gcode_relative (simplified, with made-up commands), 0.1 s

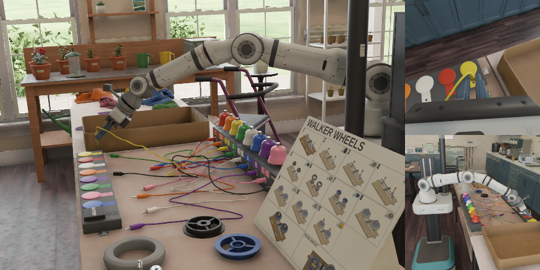R 394 831 890, 16 68 -71, 97 -23 0, 10. Base. Camera -1252 827 1302, 95 -20 -26, -22 -97 -4

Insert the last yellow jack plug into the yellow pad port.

G91 G1 X0.3 Y0.3 Z-1.9 A0.0 B0.0 C0.0 S0.2
